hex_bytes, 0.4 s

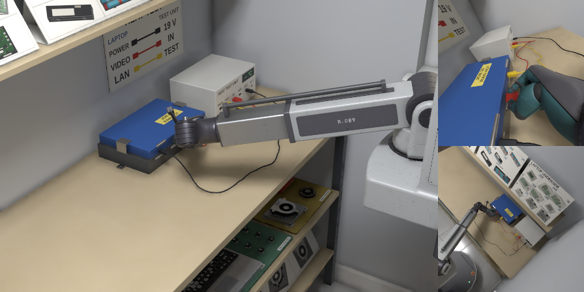R -154 1001 1754, -60 61 53, 72 11 69, 0, tips 5 39 118, 15 66 123, 7 33 70, -8 29 64, -17 31 56. Base. Camera 1074, -1 51 86, 100 2 0

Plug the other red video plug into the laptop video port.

80B7EF8137C47E3809FFF800800800800800800800800800800800800800800800800800800
